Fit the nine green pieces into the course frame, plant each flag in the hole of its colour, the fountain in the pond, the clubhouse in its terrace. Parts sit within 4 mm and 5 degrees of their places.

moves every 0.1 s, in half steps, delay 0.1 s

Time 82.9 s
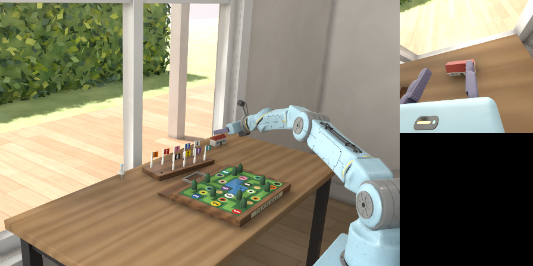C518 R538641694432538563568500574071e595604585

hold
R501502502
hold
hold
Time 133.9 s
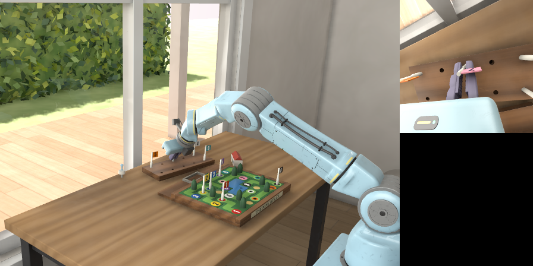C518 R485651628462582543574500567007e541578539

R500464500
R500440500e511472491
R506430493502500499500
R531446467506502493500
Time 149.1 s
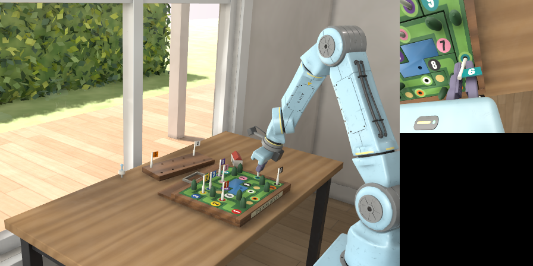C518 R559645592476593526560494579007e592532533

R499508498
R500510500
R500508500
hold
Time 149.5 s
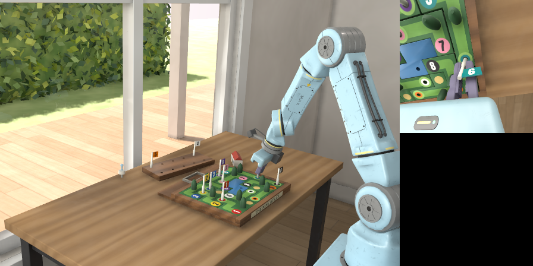C518 R559647592476594526560494579007e592533534

hold
hold
R500504500500502500500
R500508500
R498512501
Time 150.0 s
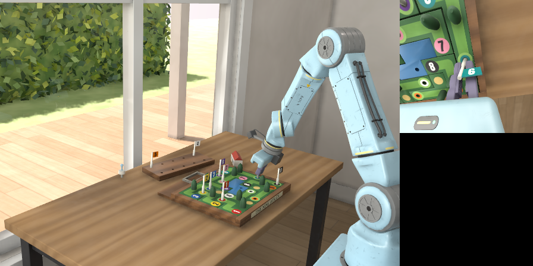C518 R559647592476594526561494579007e592534535

R500510500500500500510
R500506500
hold
hold
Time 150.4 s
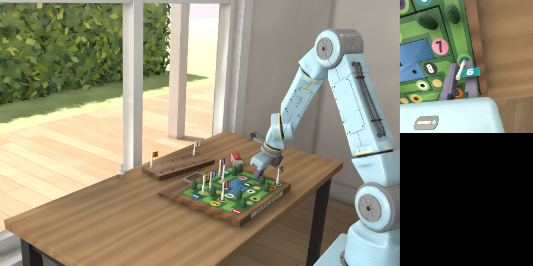C518 R559649592476594526561494579017e592535537

hold
R501500502
R502500504
R503500503
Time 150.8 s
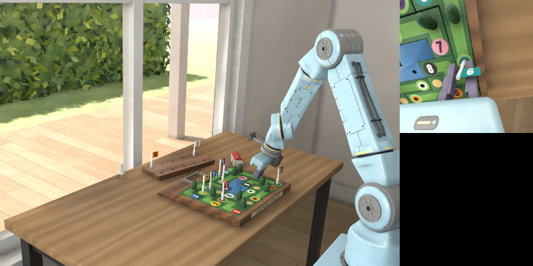C518 R559649592476594526561494579017e592535537

R505498502
R512486493
R519468483
R528442475500502500500
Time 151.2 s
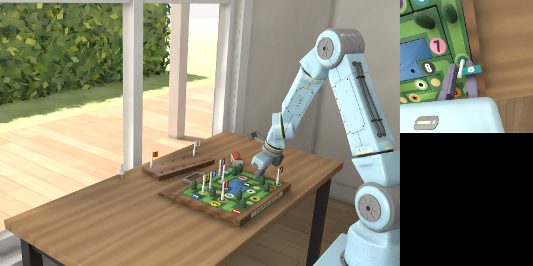C518 R560648592476594526561494579017e593534536

R525426478
R490438513502504504500
R448462551501508506500e476508506
R426490571500508504500e457528536
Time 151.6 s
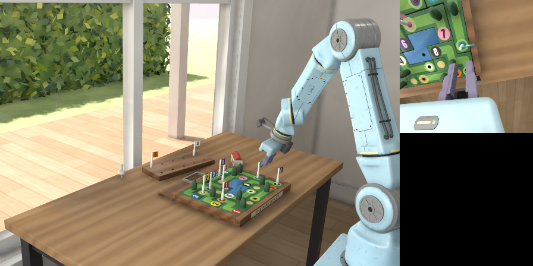C518 R563634589475593527563494578017e596527524

R421506575502508504500
R419512576502506506500
R417514575502506506500
R419514576502508506500
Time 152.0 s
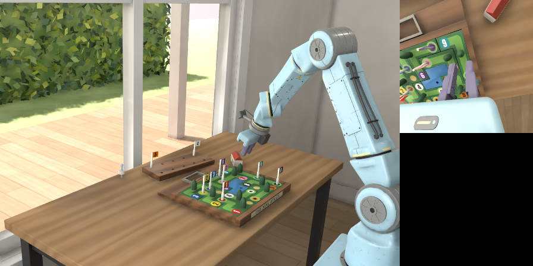C518 R546634605473592528567497574017e584535533

R417516575502506506500
R419516576502506506500
R421516575504506505500
R419516574504506505500
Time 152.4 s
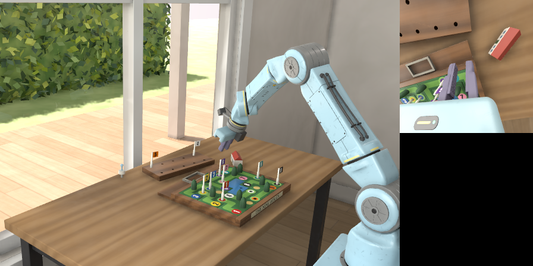C518 R529637622472591531571498570017e571548542

R423514570502506506500
R438512557502504506500
R455510543503504503500
R479504522
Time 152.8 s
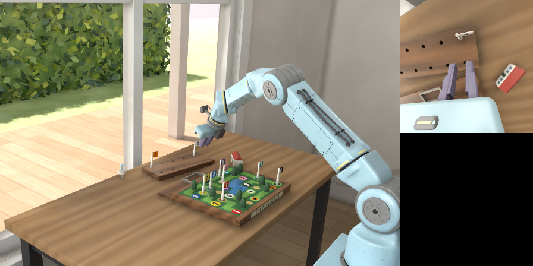C518 R513640637470589534574499567017e560564550

R494500507501500502500
hold
hold
R490524513
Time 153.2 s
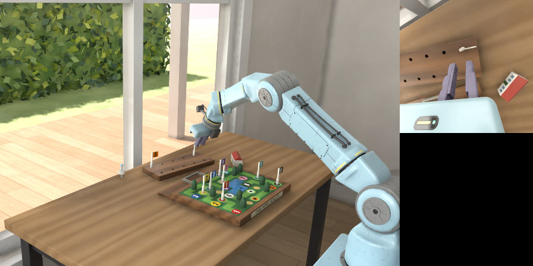C518 R510641639470589535575500567017e559568552

R482544523e495544528
R480554524e493552529
R482540519
R484526509
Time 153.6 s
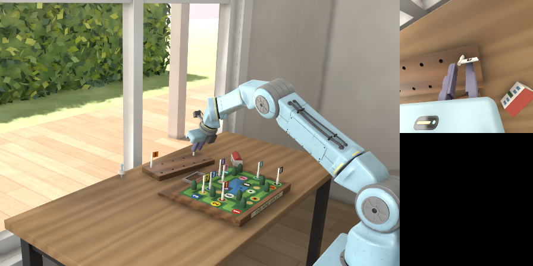C518 R507648643470589535575500566017e558576557

R492508501503498501491
R496498495
R498500496500500500500
hold
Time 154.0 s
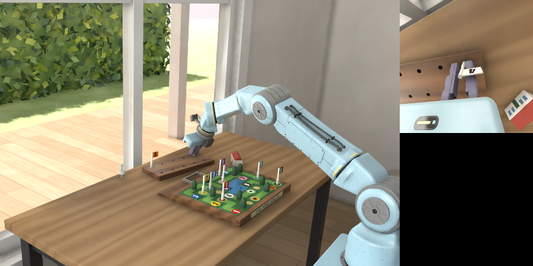C518 R505651644469588535574499567008e556579557

R500500500500500500497
hold
R500498500
R500482500
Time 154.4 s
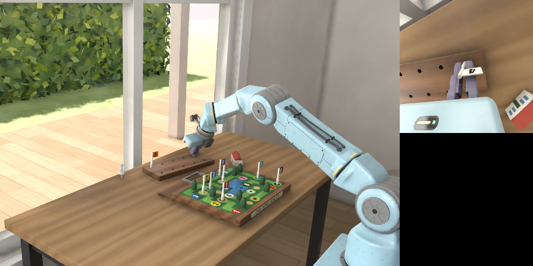C518 R505651644469588535574499567006e556579557

R502460499
R506432489
R513416475
R526420450500496500500
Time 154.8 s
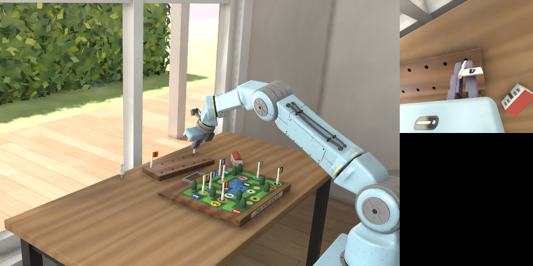C518 R506643643469588535574499567006e557574555

R541438428499494498500
R552458413501494497500
R555478405501494497500
R559492399501494497500
